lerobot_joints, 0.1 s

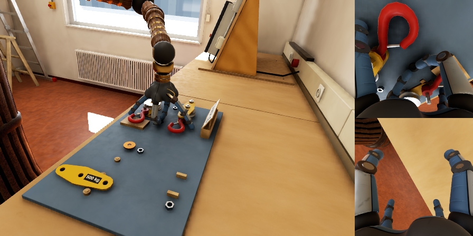R joints 1 98 86 119 82 90 139, 353 -670 1252, 1 -1 -100, 17 -99 1, 195, tips 0 -110 179, 109 0 179, 0 109 179, -109 0 179. L joints 43 85 -113 108 -103 70 -32, 618 177 975, 0 0 -100, -17 -99 0, 21, tips 0 20 162, 137 0 165, 0 -21 162, -137 0 165. Torso joints 489. Base. Camera 771 -603 1416, -9 88 -47, 99 15 8
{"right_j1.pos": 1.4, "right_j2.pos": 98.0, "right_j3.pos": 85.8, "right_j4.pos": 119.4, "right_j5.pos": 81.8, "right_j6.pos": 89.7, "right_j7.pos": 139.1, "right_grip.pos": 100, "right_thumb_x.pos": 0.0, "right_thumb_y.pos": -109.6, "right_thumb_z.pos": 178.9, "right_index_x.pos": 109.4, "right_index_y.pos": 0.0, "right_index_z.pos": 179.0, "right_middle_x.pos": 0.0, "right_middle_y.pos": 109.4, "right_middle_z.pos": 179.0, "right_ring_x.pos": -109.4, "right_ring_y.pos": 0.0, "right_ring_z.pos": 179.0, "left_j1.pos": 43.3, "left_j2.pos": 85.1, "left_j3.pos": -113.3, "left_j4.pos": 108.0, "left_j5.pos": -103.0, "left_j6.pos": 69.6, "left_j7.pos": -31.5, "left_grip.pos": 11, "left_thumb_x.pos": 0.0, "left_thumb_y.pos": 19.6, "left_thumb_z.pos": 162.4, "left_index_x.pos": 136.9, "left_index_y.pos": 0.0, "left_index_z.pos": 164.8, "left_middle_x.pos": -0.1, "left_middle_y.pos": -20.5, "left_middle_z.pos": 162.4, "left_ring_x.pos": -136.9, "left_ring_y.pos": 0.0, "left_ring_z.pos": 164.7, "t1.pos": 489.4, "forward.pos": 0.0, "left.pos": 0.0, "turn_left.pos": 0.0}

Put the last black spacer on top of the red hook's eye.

{"right_j1.pos": 1.4, "right_j2.pos": 98.0, "right_j3.pos": 85.8, "right_j4.pos": 119.4, "right_j5.pos": 81.8, "right_j6.pos": 89.7, "right_j7.pos": 139.1, "right_grip.pos": 100, "right_thumb_x.pos": 0.0, "right_thumb_y.pos": -109.6, "right_thumb_z.pos": 178.9, "right_index_x.pos": 109.4, "right_index_y.pos": 0.0, "right_index_z.pos": 179.0, "right_middle_x.pos": 0.0, "right_middle_y.pos": 109.4, "right_middle_z.pos": 179.0, "right_ring_x.pos": -109.4, "right_ring_y.pos": 0.0, "right_ring_z.pos": 179.0, "left_j1.pos": 43.2, "left_j2.pos": 85.0, "left_j3.pos": -113.3, "left_j4.pos": 107.9, "left_j5.pos": -103.0, "left_j6.pos": 69.6, "left_j7.pos": -31.5, "left_grip.pos": 3, "left_thumb_x.pos": 0.0, "left_thumb_y.pos": 15.6, "left_thumb_z.pos": 160.4, "left_index_x.pos": 128.9, "left_index_y.pos": 0.0, "left_index_z.pos": 169.8, "left_middle_x.pos": -0.1, "left_middle_y.pos": -14.6, "left_middle_z.pos": 159.4, "left_ring_x.pos": -128.9, "left_ring_y.pos": 0.0, "left_ring_z.pos": 169.7, "t1.pos": 489.3, "forward.pos": -0.1, "left.pos": 0.0, "turn_left.pos": 0.0}
